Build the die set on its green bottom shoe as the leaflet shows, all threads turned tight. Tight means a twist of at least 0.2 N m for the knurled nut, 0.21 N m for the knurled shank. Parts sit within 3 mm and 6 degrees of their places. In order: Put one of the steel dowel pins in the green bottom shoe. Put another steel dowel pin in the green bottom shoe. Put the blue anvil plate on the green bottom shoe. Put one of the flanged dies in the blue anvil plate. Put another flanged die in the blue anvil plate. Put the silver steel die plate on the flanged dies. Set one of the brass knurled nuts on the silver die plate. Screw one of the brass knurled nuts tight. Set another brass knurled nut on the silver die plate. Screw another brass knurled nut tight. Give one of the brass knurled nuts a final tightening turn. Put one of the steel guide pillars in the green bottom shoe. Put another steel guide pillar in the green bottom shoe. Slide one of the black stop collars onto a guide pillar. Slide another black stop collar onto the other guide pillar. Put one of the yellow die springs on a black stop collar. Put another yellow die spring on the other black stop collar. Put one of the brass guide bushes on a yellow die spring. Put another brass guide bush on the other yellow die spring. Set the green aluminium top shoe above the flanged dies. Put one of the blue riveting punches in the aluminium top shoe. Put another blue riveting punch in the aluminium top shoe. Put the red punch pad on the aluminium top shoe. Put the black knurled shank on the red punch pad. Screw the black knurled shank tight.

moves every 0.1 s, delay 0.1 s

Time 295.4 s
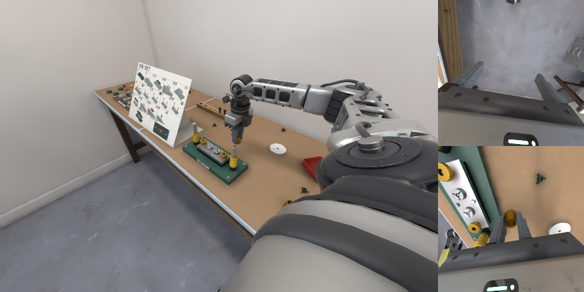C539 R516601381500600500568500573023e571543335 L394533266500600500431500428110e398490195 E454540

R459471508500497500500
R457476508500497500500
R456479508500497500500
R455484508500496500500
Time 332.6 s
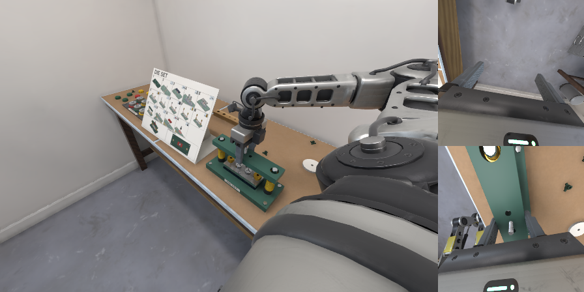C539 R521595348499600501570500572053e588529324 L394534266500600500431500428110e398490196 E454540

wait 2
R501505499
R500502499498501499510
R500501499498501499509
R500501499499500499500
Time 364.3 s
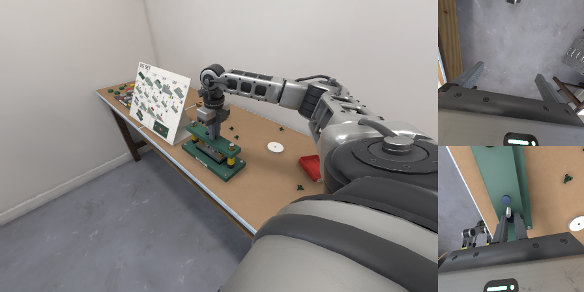C539 R495593372500600500571500571014e560542341 L394534266500600500431500428110e398490195 E454540

hold
R499502500500500500510
hold
R500501500
hold
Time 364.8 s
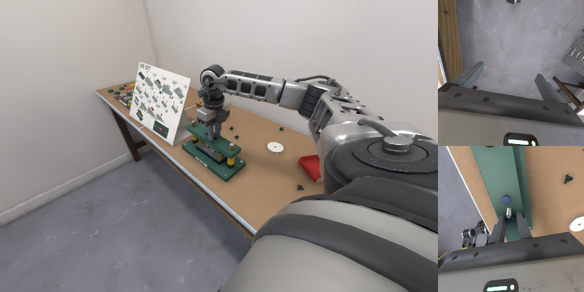C539 R495594372500600500571500571024e559542341 L394534266500600500431500428110e398490195 E454540

R500494500e500493501
R500481500e500491501
R500470500
R500469500
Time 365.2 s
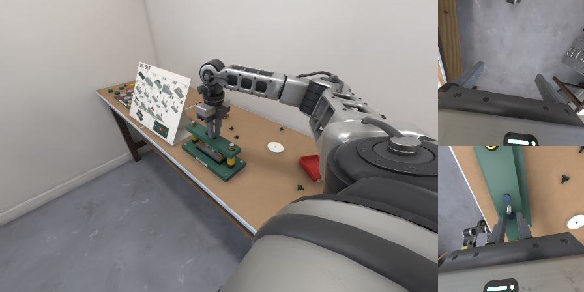C539 R495588372500600500571500571024e560541341 L394534266500600500431500428110e398490195 E454540

R500478500
R500490500
hold
R500500500
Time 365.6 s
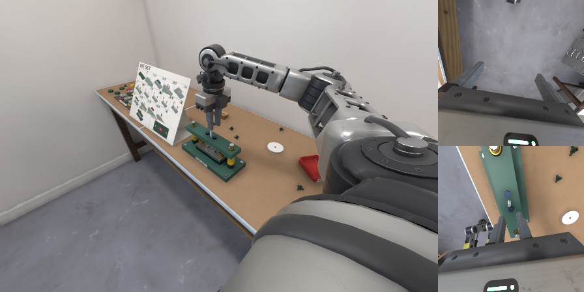C539 R495581372500600500571500571024e559538341 L394534266500600500431500428110e398490195 E454540

hold
B496500500
B487500500
B473500500
B459500500
B449500500
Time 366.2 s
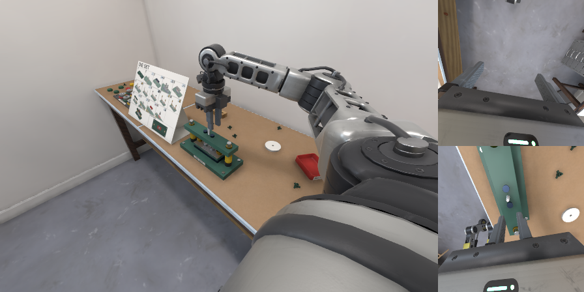C540 R495581372500600500571500571024e561538339 L394534266501600500431500428110e400490193 E454540

B442500500
B439500500
B440500500
B445500500
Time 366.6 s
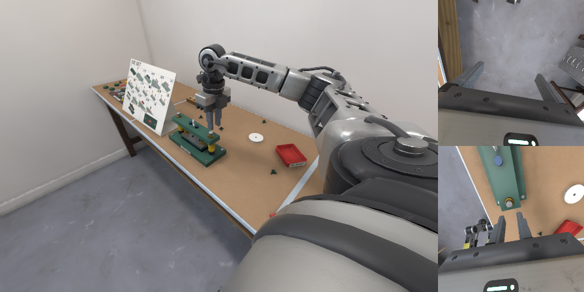C539 R495581372500600500571500571024e559538341 L394534266500600500431500428110e398490195 E454540

B454500500
B465500500
B478500500
hold
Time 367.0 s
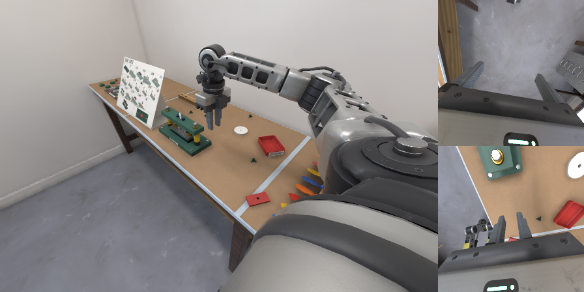C539 R495581372500600500571500571024e558538341 L393534266500600500431500428110e397490195 E454540

hold
hold
hold
hold
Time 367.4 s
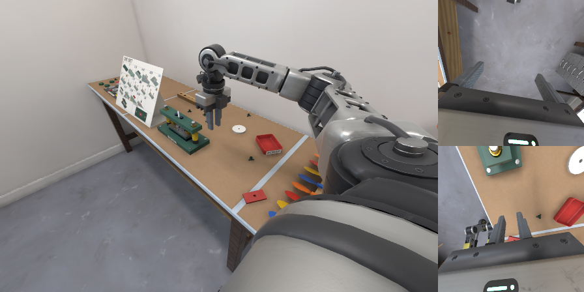C540 R495581372500600500571500571024e559538341 L394534266500600500431500428110e398490195 E454540

hold
hold
R506502492500493500500
R513506482500485500500
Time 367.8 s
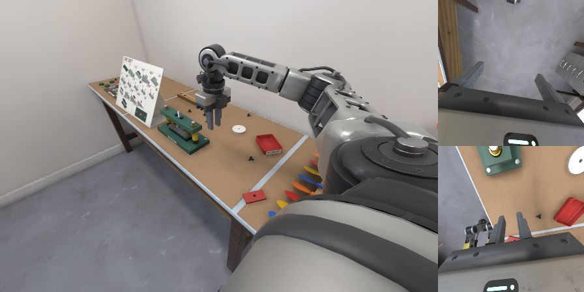C539 R495581372500600500570500571024e559538341 L394534266500600500431500428110e398490195 E454540

R524513470500478500500
R531520460500474500531
R535526454500472500500
R536530452499472500500
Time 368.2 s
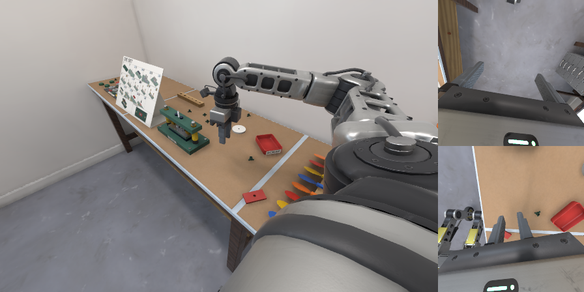C539 R508589355500600501537499593055e577536333 L394534266500600500431500428110e398490195 E454540

R535533453499472500500
R534536455499473500500
R531537458499475500500
R528536462500477500500
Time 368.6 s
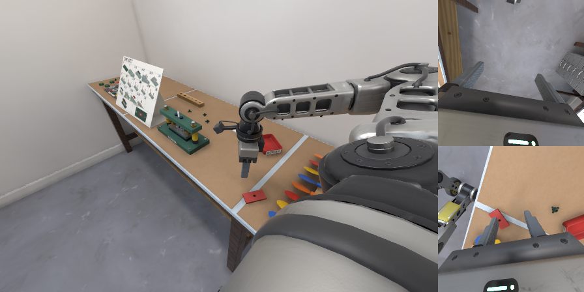C539 R521603338500600500502500600055e588531324 L394534266500600500431500428110e398490195 E454540

R521528472500480500500
R513518483499485500500
R506509492499492500500
hold
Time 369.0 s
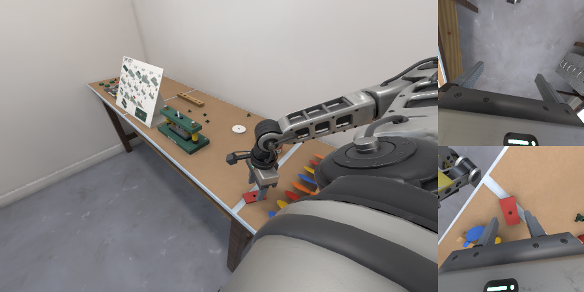C539 R529613327500600500475500597055e593526319 L394534266500600500431500428110e398490195 E454540

hold
hold
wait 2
R499500501
hold
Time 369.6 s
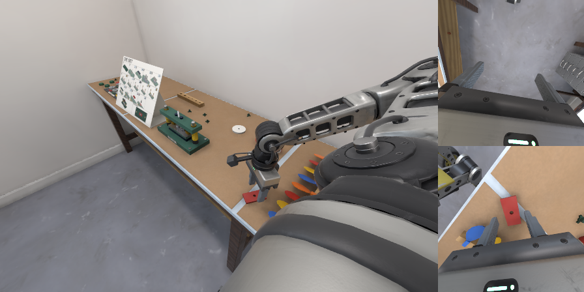C539 R529613327500600499475501597055e593526319 L394534266500600500431500428110e398490195 E454540

R499501501
hold
hold
R501505500501501500500
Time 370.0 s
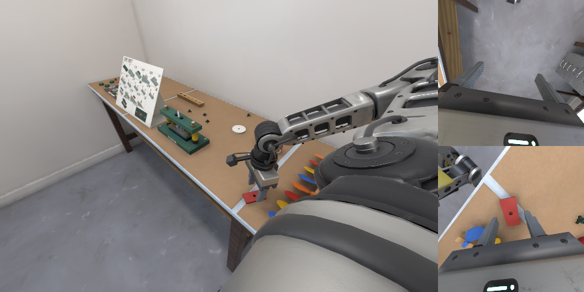C539 R529614328500600499475501597055e592526319 L394534266500600500431500428110e398490195 E454540

R501510500
R501515500
R500516500
R500512500
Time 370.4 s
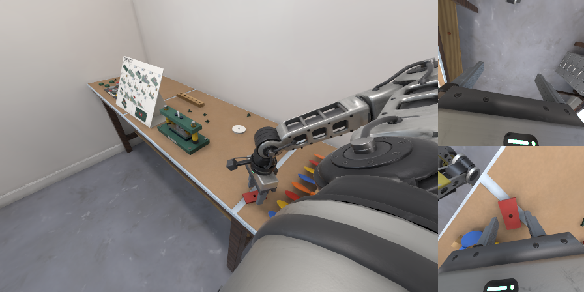C539 R529618328500600500476500597055e591527320 L394534266500600500431500428110e398490195 E454540

R500507500
hold
R500501500
R500500500500500500460
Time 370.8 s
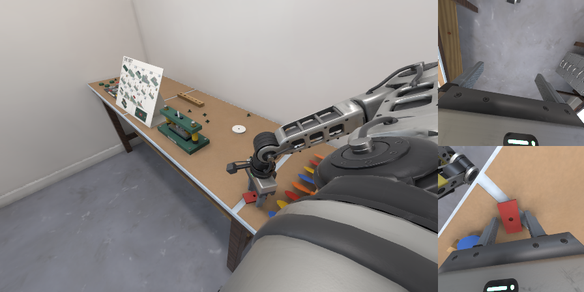C539 R529621328500600500476500597055e590529321 L394534266500600500431500428110e398490195 E454540

R500500500500500500460
R500500500500500500460
R500500500500500500490
R500500500500500500490
R500500500500500500490
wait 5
R498490502
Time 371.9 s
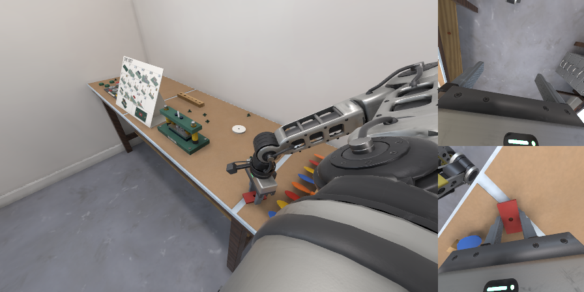C539 R529621328500600500476500597035e590529321 L394534266500600500431500428110e398490195 E454540

R495480505
R488471512
R481467518
R476465523
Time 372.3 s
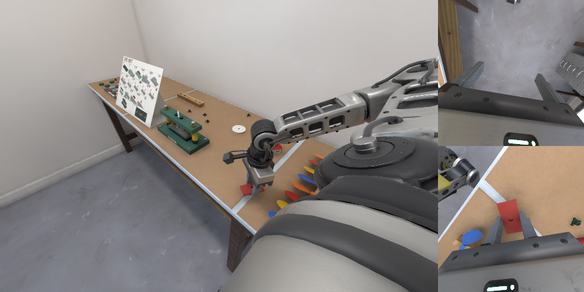C539 R525612331500600500476500597035e591528321 L394534266500600500431500428110e398490195 E454540

R475464525
R474464526
R474465526
R474466525
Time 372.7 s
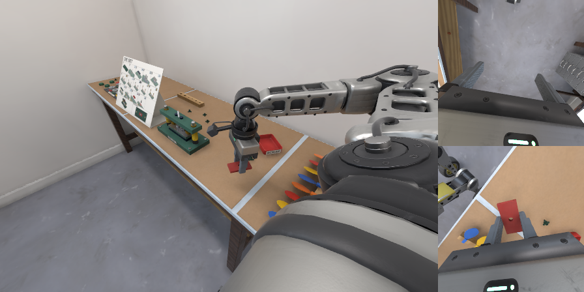C539 R514596342500600500476500597035e586532326 L394534266500600500431500428110e398490195 E454540

R475468524e475509519
R480474519e478504515
R486482513e484501510
R494491507
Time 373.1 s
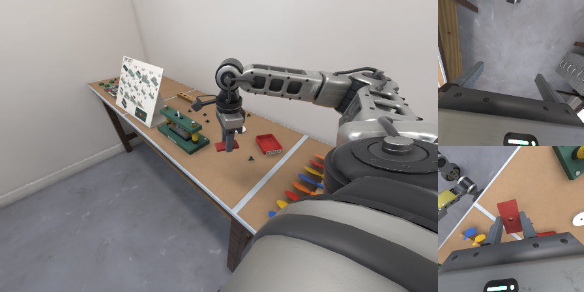C539 R504583351500600500476500597035e574536334 L394534266500600500431500428110e398490195 E454540

hold
R500500500
hold
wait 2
B504500500
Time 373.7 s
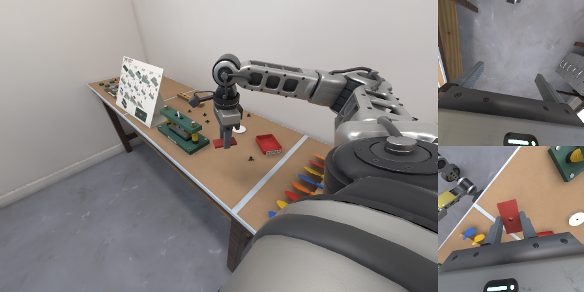C539 R504583352500600500476500597035e574536335 L394534266500600500431500428110e398490195 E454540

B513500500
B526500500
B538500499
B549500499
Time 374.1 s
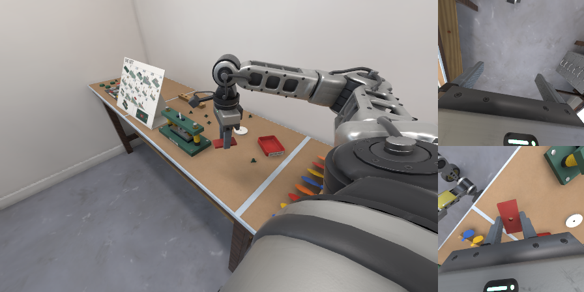C539 R504583352500600500476500597035e573536335 L393534266500600500431500428110e397490195 E454540

B557500499
B562500499
B563500499
B561500499
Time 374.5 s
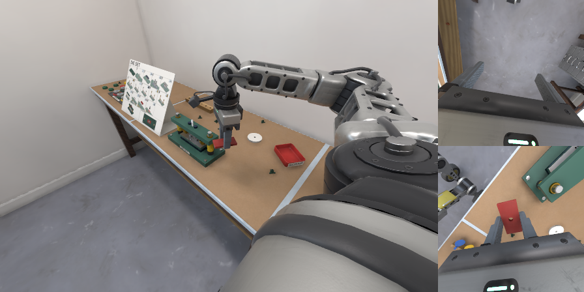C539 R504583352500600500476500597035e574536335 L393534266500600500431500428110e398490195 E454540

B556500499
B548500499
B538500500
B526500500
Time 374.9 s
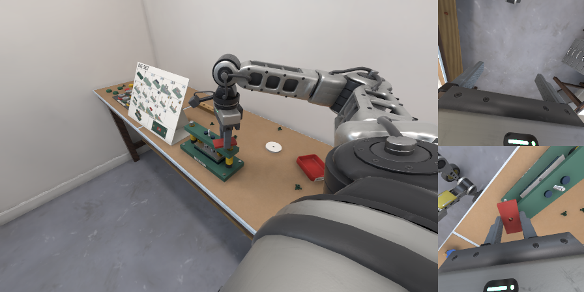C540 R504583352500600500476500597035e574536334 L394535266500600500431500428110e398490195 E454540

B512500500
hold
hold
hold
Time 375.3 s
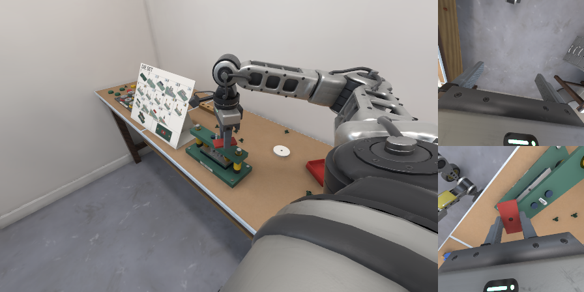C540 R504583352500600500476500597035e574536335 L394534266500600500431500428110e398490195 E454540

hold
hold
hold
R499499503500507500500
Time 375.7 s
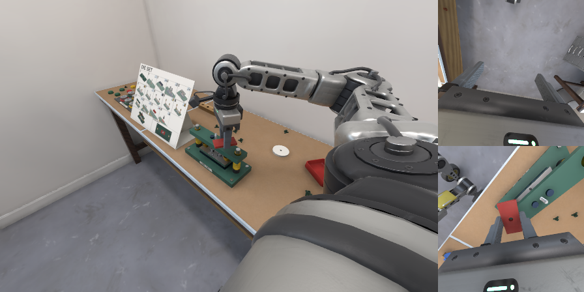C539 R504583352500600500476500597035e574536335 L394534266500600500431500428110e398490195 E454540

R497500507500515500500
R494500514500523500500
R492499520500530500500
R490499523500535500500
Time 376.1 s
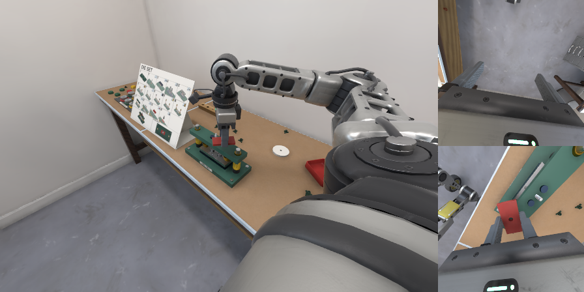C539 R503583355500600500496500600035e571537336 L394534266500600500431500428110e398490195 E454540

R489499525501537500500
R490499524501536500500
R491499521501533500500
R493499515501525500500
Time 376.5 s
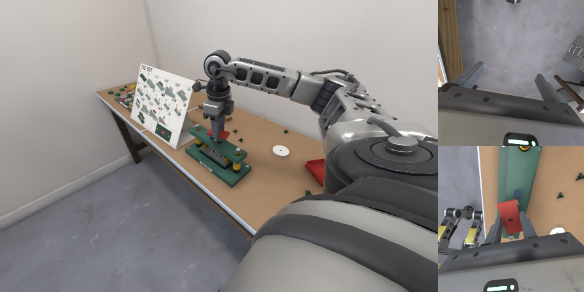C539 R498583365500600500548500588035e564539339 L394534266500600500431500428110e398490195 E454540

R496499509500517500500
R499500504500509500500
hold
hold
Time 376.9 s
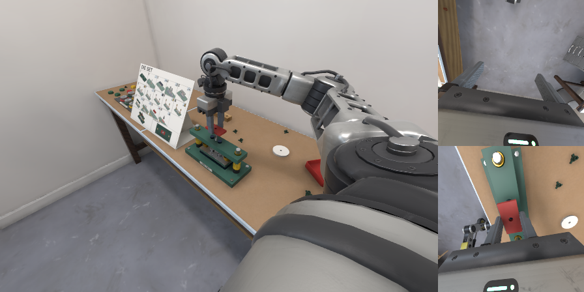C539 R496583370500600500570500571035e561540340 L394534266500600500431500428110e398490195 E454540

hold
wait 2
R501499499
R501499498
hold
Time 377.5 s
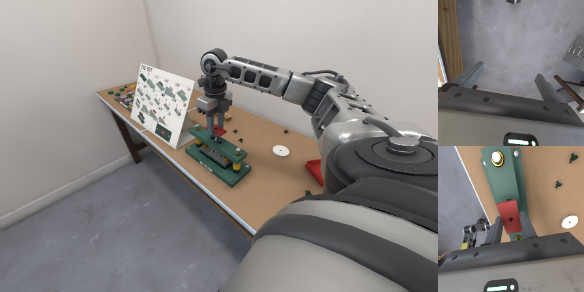C539 R497583370500600500570499571035e561540340 L394534266500600500431500428110e398490195 E454540

hold
hold
R500503501
R499507502
R499509501
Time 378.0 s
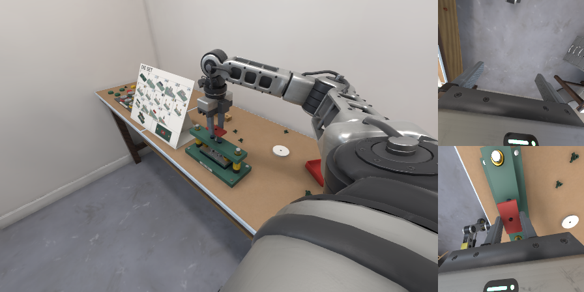C539 R497584370500600500570500571035e561540340 L394534266500600500431500428110e398490195 E454540

R500507500
R500506500
R500506500
R500508500
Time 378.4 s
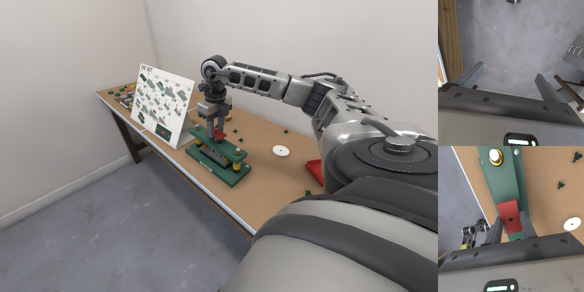C539 R496587370500600500570499571035e561541340 L394534266500600500431500428110e398490195 E454540

R500510500
R500509500
R500507500
R500504500
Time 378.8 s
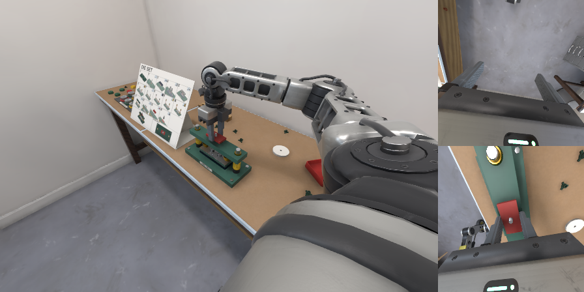C539 R496591370500600500570500571035e561542340 L394534266500600500431500428110e398490195 E454540

hold
hold
R500501500500500500510
R500501500500500500509
hold
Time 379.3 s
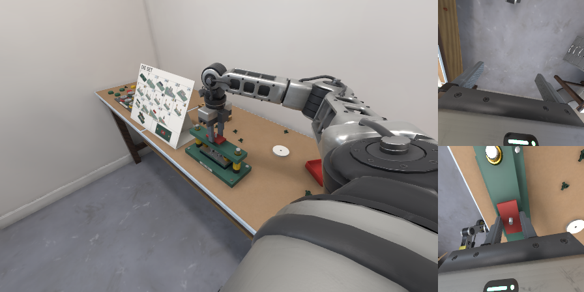C539 R496592370500600500570500571041e562542340 L394534266500600500431500428110e398490195 E454540

hold
R500495499
R500486498
R502476493
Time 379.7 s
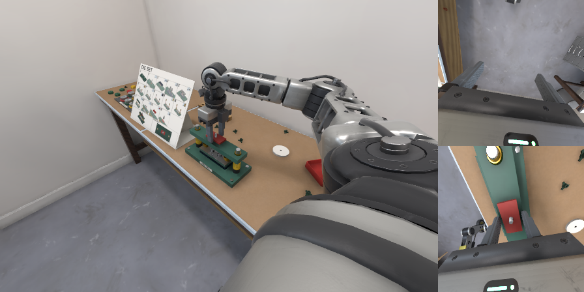C539 R496591370500600500570500571044e562542340 L394534266500600500431500428110e398490195 E454540

R505468484
R507463478
R508462474
R507463474
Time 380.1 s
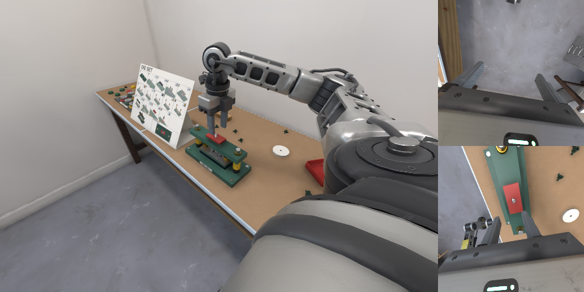C539 R498577363500600501570499571044e564539339 L393534266500600500431500428110e397490195 E454540

R507464474
R507469478
R505477484e504492499
R503487490
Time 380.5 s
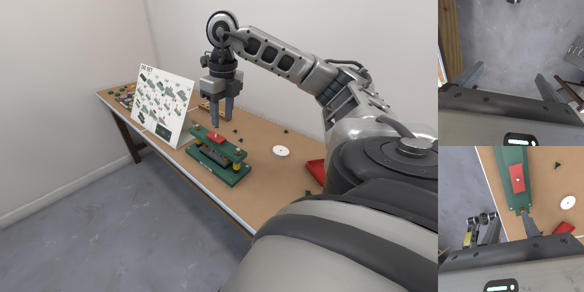C539 R502562352500600501570499571044e567535338 L394534266500600500431500428110e398490195 E454540

R501495496
hold
hold
hold
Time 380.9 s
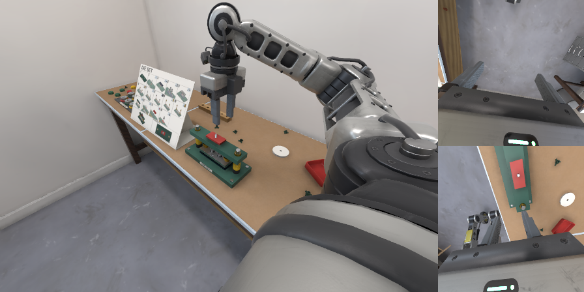C539 R502561351500600500570500571044e567534338 L394535266500600500431500428110e397491195 E454540

hold
B503500500
B508500500
B514500500
B518500500
B522500500
